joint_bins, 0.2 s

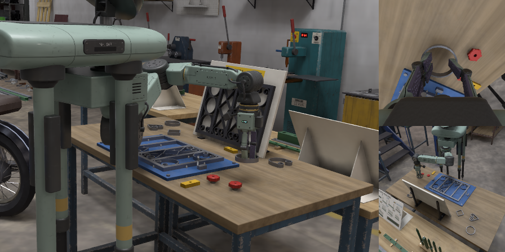R joints -32 109 80 117 -112 -88 -14, 582 -216 927, 0 -3 -100, -96 -29 1, 46. Torso joints 618. Base. Camera -737 -1017 1359, 76 61 -22, 63 -78 4

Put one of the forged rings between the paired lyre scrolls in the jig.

89 128 121 146 122 133 97 100 129 128 128 128
